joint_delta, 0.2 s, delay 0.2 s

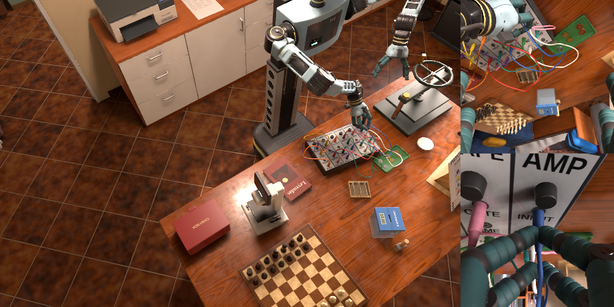R joints 81 -4 -128 88 37 -65 29, 474 53 855, 63 3 -77, -4 100 1, 0, tips 19 -5 129, 19 7 129, -19 5 131, -19 -5 131. L joints 136 57 -124 128 -78 57 113, 438 136 1145, 33 -30 -90, 68 74 0, 112, tips 19 66 131, 19 -66 131, -19 -66 131, -19 66 131. Torso joints 782. Base. Camera 1010 -980 2265, -47 23 -85, 53 85 -6

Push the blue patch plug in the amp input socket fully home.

R503502502499501499498500t500511494i500481490m500478487r500522487 L500499500500500500500500t500500500i500500500m500500500r500499500 B500500500
